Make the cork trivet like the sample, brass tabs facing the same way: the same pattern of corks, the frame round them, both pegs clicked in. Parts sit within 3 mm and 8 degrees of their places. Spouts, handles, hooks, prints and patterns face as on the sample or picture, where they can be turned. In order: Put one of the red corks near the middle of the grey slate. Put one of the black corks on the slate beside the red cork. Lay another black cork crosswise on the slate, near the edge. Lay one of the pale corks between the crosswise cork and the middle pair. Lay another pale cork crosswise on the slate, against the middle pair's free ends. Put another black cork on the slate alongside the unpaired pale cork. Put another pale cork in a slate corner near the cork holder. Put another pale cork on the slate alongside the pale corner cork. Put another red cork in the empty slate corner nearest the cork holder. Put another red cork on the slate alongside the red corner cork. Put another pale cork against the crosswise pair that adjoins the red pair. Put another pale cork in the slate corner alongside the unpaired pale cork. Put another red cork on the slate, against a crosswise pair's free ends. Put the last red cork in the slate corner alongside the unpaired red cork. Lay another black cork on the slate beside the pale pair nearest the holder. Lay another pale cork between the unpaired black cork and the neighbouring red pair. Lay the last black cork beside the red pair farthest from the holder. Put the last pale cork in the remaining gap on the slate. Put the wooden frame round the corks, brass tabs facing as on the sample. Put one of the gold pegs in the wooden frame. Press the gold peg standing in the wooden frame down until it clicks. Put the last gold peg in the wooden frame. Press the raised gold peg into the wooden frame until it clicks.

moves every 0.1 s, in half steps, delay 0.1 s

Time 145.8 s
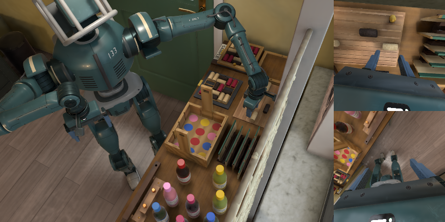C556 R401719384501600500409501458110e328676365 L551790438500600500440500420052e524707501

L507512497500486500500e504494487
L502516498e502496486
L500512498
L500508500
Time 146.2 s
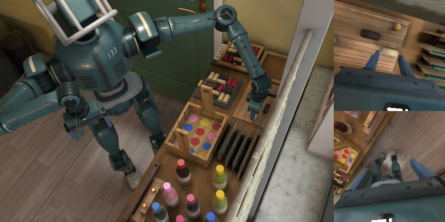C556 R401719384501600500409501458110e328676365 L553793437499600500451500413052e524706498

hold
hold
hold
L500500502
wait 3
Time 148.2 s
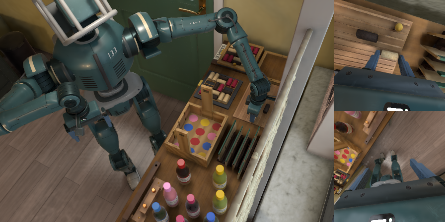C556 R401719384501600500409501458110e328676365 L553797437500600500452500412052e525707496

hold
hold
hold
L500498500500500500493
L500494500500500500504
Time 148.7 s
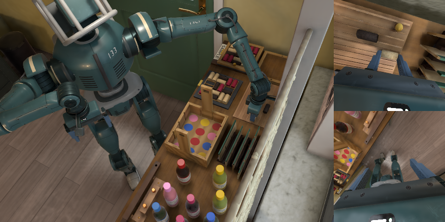C556 R401719384501600500409501458110e328676365 L553797437500600500452500412044e525707497

L500488500
L498476500
L498464500500502500500
L499462504500510502500
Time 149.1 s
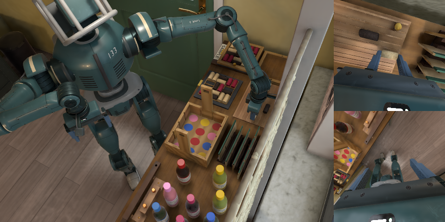C556 R401719384501600500409501458110e328676365 L553793437500600500451500413044e524707498

L494470509502518502500
L489482516502526502500
L485494526502534502500
L484500534499536504500
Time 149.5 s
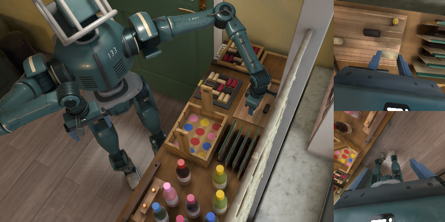C556 R401719384501600500409501458110e328676365 L551788440499600501438500422044e524706502

L481500537501536504500
L479500537501538504500
L479500537501538504500
L481500537499536504500
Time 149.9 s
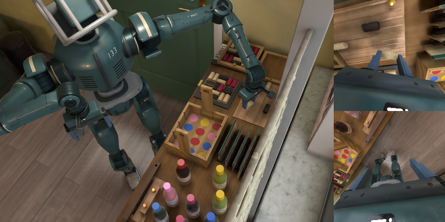C556 R401719384501600500409501458110e328676365 L547788448497600502418499443044e521705510

L481500537499536504500
L479500537501536504500
L479500537501536504500
L479500537499536504500
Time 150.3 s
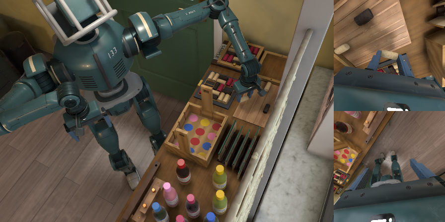C556 R401719384501600500409501458110e328676365 L542788456496600503405497468044e518705518

L481500537499538504500
L481498537499538504500e478502535
L479498537499536504500e478506535
L479500537499536506500
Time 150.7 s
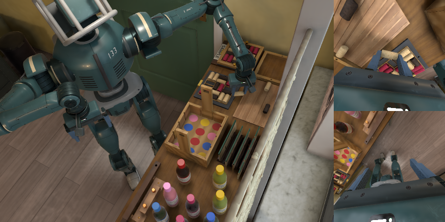C556 R401719384501600500409501458110e328676365 L537788465494600503400494499044e513705527

L481500537499536506500
L481500537499536504500
L479500537499538504500
L480500535499538506500
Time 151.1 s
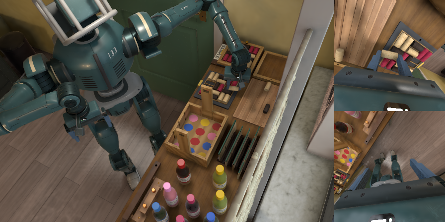C556 R401719384501600500409501458110e328676365 L533788473492600505404491528044e508704534

L485500530499534506500
L490502521499528504500
L494506513498522502500
L497512506498512502500
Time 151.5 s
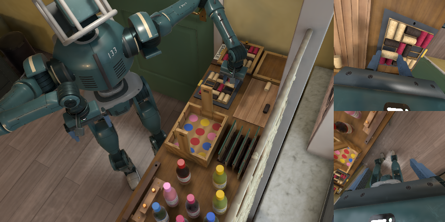C556 R401719384501600500409501458110e328676365 L530788478491599505412490547044e505704536

L498516502500504500500e504504499
L500512500e503506496
L500506500500500500500e502502500
Le500500498
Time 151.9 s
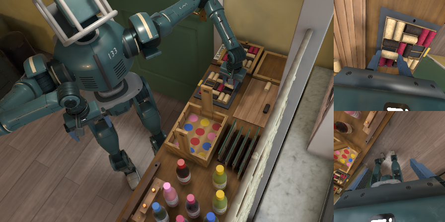C556 R401719384501600500409501458110e328676365 L530791478491599505414490550044e505704536

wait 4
L500506500
L500514502
L500518502
L500518502
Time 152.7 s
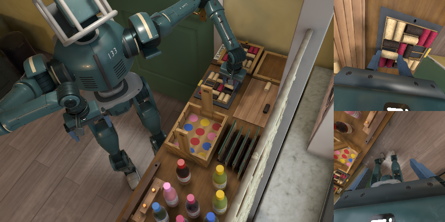C556 R401719384501600500409501458110e328676365 L530793478491599505414490550044e506704536

L500514500
L502512498
L502508498
L500506500
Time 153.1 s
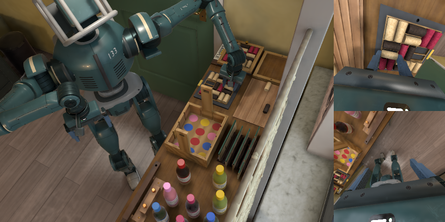C556 R401719384501600500409501458110e328676365 L530796478491599505414490550044e507704534

L500504500
L500504500500502500510
L500502500500502500507
L500500500500500500500
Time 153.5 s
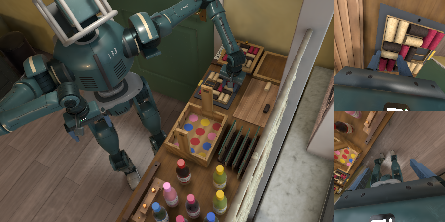C556 R401719384501600500409501458110e328676365 L530797478491599505414490551048e508704534

hold
hold
L500494500
L500488500
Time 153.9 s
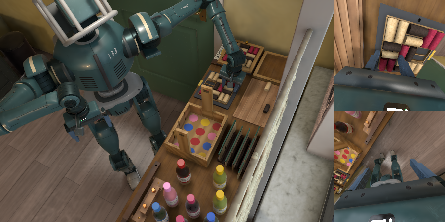C556 R401719384501600500409501458110e328676365 L530796478491599505414490551051e507704534

L500476500500498500500
L503470496500494500500
L508476491502482498500
Re500500498 L515486484502472498500e505508493
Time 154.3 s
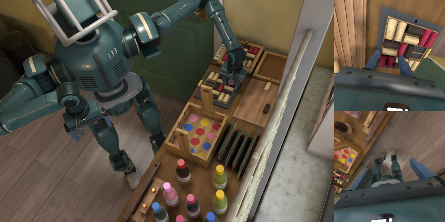C556 R400719384501600500409501458110e328676365 L531791478491599505411490545051e506704535

L524494478502466498500e513510484
L531500473500462498500
L533502471503460496500
L536500470503462496500
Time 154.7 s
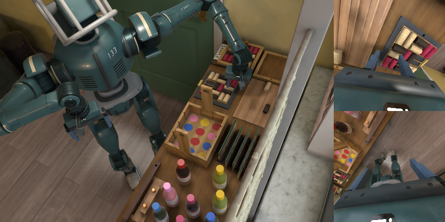C556 R401719384501600500409501458110e328676365 L537790472491599504402490518051e510705531

L536500468501462496500
L534502467501462496500
L534502469501462496500
L536500470501462496500
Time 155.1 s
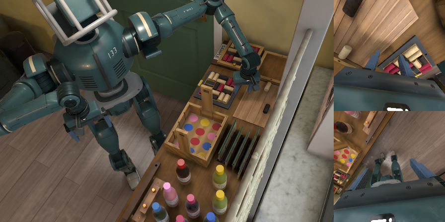C556 R401719384501600500409501458110e328676365 L545790465492600502401492489051e515705523

L536500468501462496500
L536500468501462496500
L536500470501462496500
L536500470501462496500
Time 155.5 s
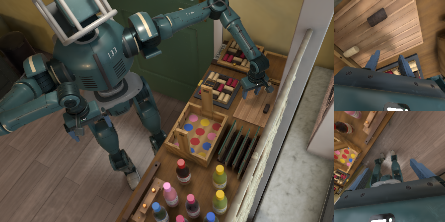C556 R401719384501600500409501458110e328676365 L553790459493600501409494460051e519705515

L536500470501462494500
L536500468501462494500
L536500468501462494500
L536502470501462494500
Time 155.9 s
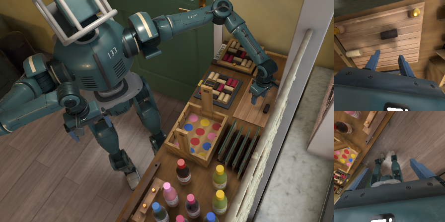C556 R400719384501600500409501458110e328676365 L560790452496600500422497438051e522706509

L533502473501462494500
L529500475499464496500
L521502481499468496500
L514506488501476496500
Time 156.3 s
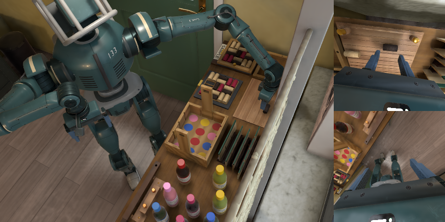C556 R401719384501600500409501458110e328676365 L568791446499600500445499417051e524707500

L509512495501486496500e505496485
L502516498
L500512500
hold
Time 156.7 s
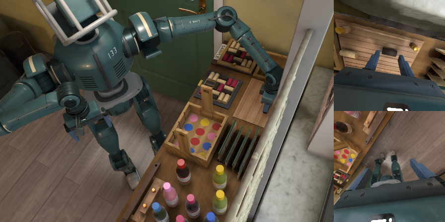C556 R401719384501600500409501458110e328676365 L569793446500600500451500413051e525706497

L500502500
hold
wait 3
L500504500
L500508500
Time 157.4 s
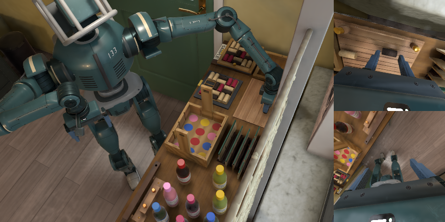C556 R401719384501600500409501458110e328676365 L569794446500600500450500413051e525707497

L500512500
L500514500
L500512500
L500508500
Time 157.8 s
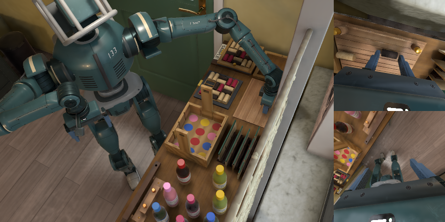C556 R401719384501600500409501458110e328676365 L569797446500600500450500413051e525708496

L500506500
hold
hold
L500500500500498500489
hold
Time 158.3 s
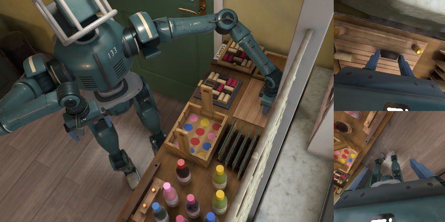C556 R401719384501600500409501458110e328676365 L569797446500600500450500413051e525708495

hold
hold
hold
L500494500500500500493
L500488500500500500504
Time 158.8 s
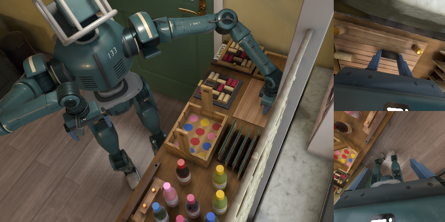C556 R401719384501600500409501458110e328676365 L569797446500600500451500413044e525708495

L500474500
L498462500500502500500
L493462503500510500500
L486470510500518500500
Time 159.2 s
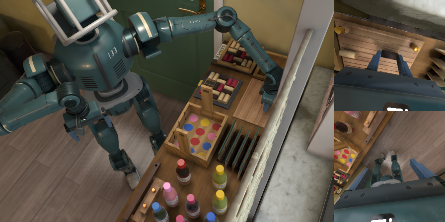C556 R401719384501600500409501458110e328676365 L569791446501600500450500414044e524706499

L475482518500528500500
L461492526498534500500
L450498532498536500500
L445500537500536500500
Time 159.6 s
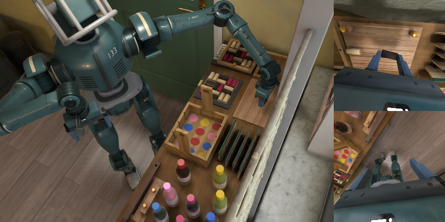C556 R401719384501600500409501458110e328676365 L563788449501600499434500425044e522705507

L445500537500536500500
L445500537500538498500
L445500537500538498500
L443500537500536500500e468504553
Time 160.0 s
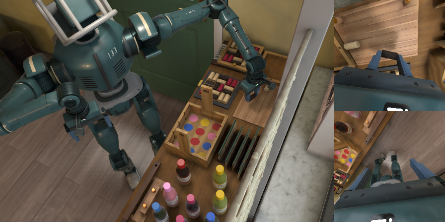C556 R401719384501600500409501458110e328676365 L549788458504600498414502449044e515705523

L443500537500536500500e466506555
L445500537500536498500
L445500537500536498500
L445500537502536498500
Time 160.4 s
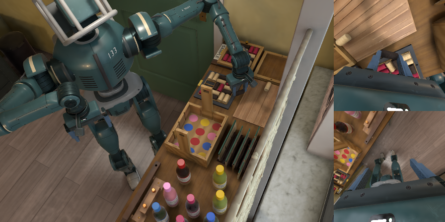C556 R401719384501600500409501458110e328676365 L536788466505600497403504475044e507706534

L443500537502536498500
L443500537500538498500
L445500537500538498500e458492542
L445500539502536498500e457490537
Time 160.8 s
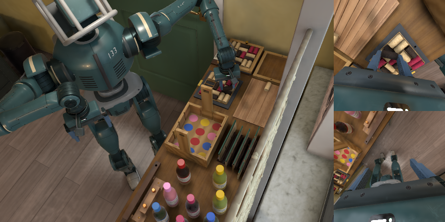C556 R401719384501600500409501458110e328676365 L524788474507600496400507504044e498703543

L445500537502536498500e457484535
L445500537502536498500e456482533
L450500534502536498500
L454500531502536498500
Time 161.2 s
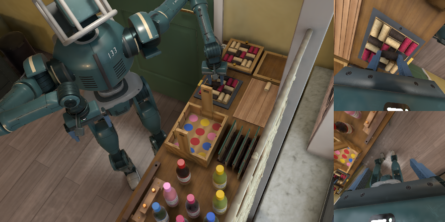C556 R401719384501600500409501458110e328676365 L513788481508600496404509528044e491701549

L468502521500530498500
L482506513500522498500
L493512507502512500500
L498516502
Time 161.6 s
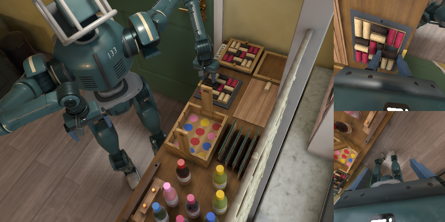C556 R400719384501600500409501458110e328676365 L505788485509599495414511549044e485696552

L500512500500500500500
L500506500
hold
hold
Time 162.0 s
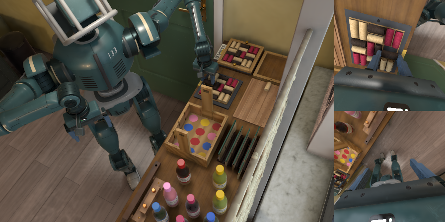C556 R400719384501600500409501458110e328676365 L505791486509599495414510551044e487696551

hold
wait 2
L500508498e502512498
L499516496
L499518496
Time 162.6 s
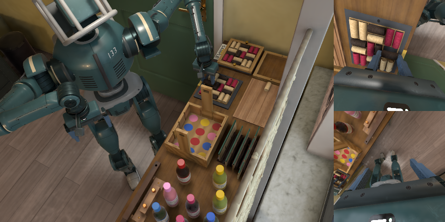C556 R400719384501600500409501458110e328676365 L505791486509599495414510550044e487697551

L500518500
L500514502
L498510502
L498508500
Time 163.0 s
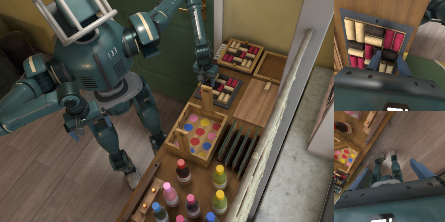C556 R401719384501600500409501458110e328676365 L505795485509599495414510550044e489699550

L500506500
L500504500
L500502500500500500510
L500502500500500500507
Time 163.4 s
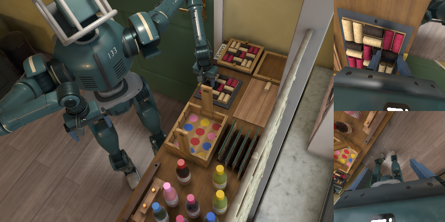C556 R401719384501600500409501458110e328676365 L505797485509599495414510550045e490699549

hold
hold
L500500500
L500496500
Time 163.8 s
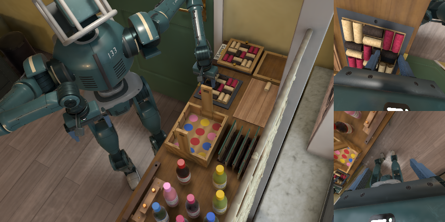C556 R400719384501600500409501458110e328676365 L505797485509599495414510550051e490699549

L500488500
L502476500500498500500
L506468499500494500500
L517474497498482500500e487504506
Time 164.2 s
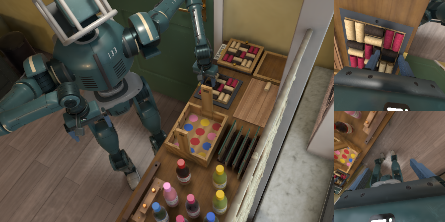C556 R401719384501600500409501458110e328676365 L505794485509599495414510550051e489698550

L529486495498472500500e495514503
L546494492498464500500e509520495
L558500492498462502500
L564502491498462502500
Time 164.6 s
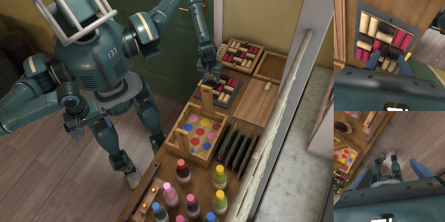C556 R400719384501600500409501458110e328676365 L511790484509599496406510532051e488700551

L566500491498462502500
L566500491500462500500e527518482
L566500491500462500500
L566500491498462502500
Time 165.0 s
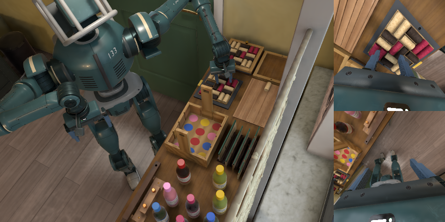C556 R400719384501600500409501458110e328676365 L528790483509600497400509500051e495704546

L566500491498462502500
L566500491500462500500
L566500491500462500500
L566500491500462502500
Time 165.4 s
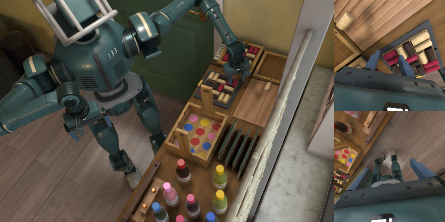C556 R401719384501600500409501458110e328676365 L542790481507600499405506471051e503705539

L566500491500462502500e528514466
L566500491498462502500e531510463
L566500491498462502500e531500459
L564500491500462502500e535500451
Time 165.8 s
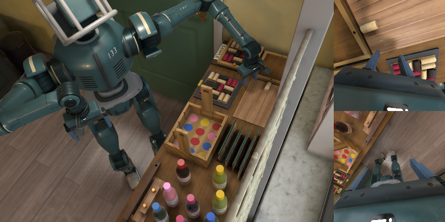C556 R401719384501600500409501458110e328676365 L556790480505600499415504447051e508707533

L565498489500462502500e533500449
L560500492500462502500
L554500493500462502500
L539504495500468502500
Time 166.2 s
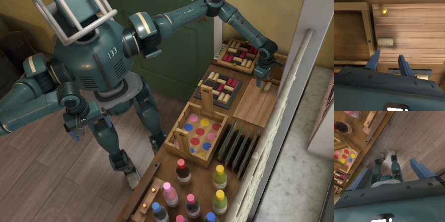C556 R401719384501600500409501458110e328676365 L571790478501600500437501422051e517706520

L525508496500476502500
L512516500502486500500
L504518501
L500514500
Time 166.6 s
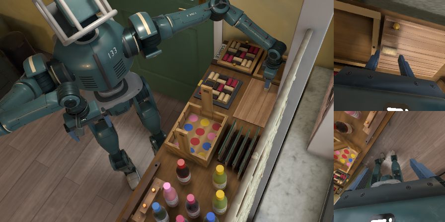C556 R401719384501600500409501458110e328676365 L576792477500600500450500413051e519706515

L500508500
hold
L500500500
hold
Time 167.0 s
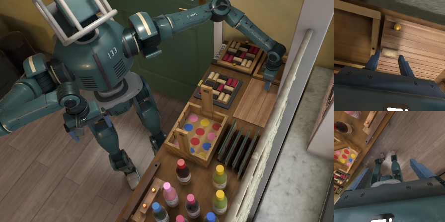C556 R401719384501600500409501458110e328676365 L576794477500600500450500413051e520706514

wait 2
L500504500500498500500
L500508500
L500512500500498500500
L500512500
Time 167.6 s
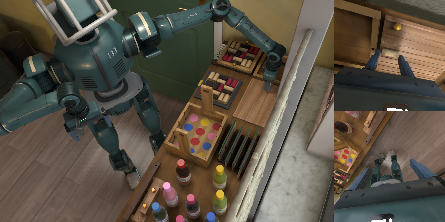C556 R401719384501600500409501458110e328676365 L576796477500600500451500413051e520706513

L500512500
L500510500
hold
L500502500
